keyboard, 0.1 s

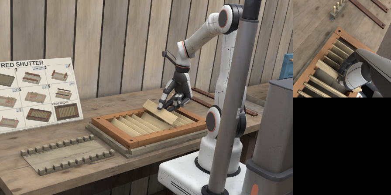R 143 617 1644, -54 76 -37, 59 65 48, 4, tips 21 52 176, 33 78 178, 9 77 178, -14 61 79, -31 60 72. Base. Camera 725, 4 33 94, 99 -11 0

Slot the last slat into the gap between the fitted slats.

> x4
